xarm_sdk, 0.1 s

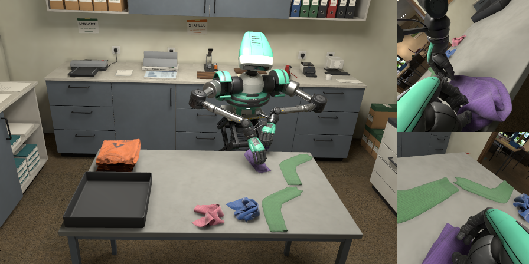R 597 -130 49, 0 20 -98, 100 9 2, 20, tips 15 29 124, 21 65 125, 4 65 125, -12 65 121, -28 68 110. L 435 -46 57, 20 -17 -96, -74 62 -26, 0, tips 19 -44 122, 23 -61 127, 4 -56 125, -13 -50 122, -28 -52 109. Base. Camera 2092 -903 1012, -87 23 -44, 25 97 3
right.set_servo_cartesian([597.1, -129.7, 48.6, 178.6, -11.7, 95.7])
right.set_gripper_position(181)
right.move_thumb(15.1, 29.5, 124.0)
right.move_index(20.9, 64.9, 125.3)
right.move_middle(3.8, 65.0, 125.1)
right.move_ring(-12.4, 65.2, 121.3)
right.move_little(-27.9, 67.6, 109.5)
left.set_servo_cartesian([435.3, -46.3, 56.7, -164.8, -0.3, -130.3])
left.set_gripper_position(0)
left.move_thumb(18.9, -43.7, 122.3)
left.move_index(22.6, -60.8, 126.9)
left.move_middle(4.0, -56.3, 125.2)
left.move_ring(-12.7, -49.8, 121.9)
left.move_little(-28.0, -51.7, 109.3)
base.move(0.0, 0.0, 0.0)

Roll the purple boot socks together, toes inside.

right.set_servo_cartesian([598.7, -126.8, 39.2, 179.6, -12.1, 93.0])
right.set_gripper_position(183)
right.move_thumb(15.3, 29.9, 124.4)
right.move_index(20.9, 65.2, 125.7)
right.move_middle(4.3, 65.2, 124.9)
right.move_ring(-12.4, 65.7, 121.3)
right.move_little(-27.9, 67.4, 109.5)
left.set_servo_cartesian([435.1, -46.6, 56.7, -164.8, -0.4, -130.3])
left.move_thumb(18.9, -67.1, 110.5)
left.move_index(19.8, -38.1, 117.7)
left.move_middle(4.6, -47.9, 121.1)
left.move_ring(-12.7, -50.3, 121.9)
left.move_little(-27.9, -52.1, 109.3)
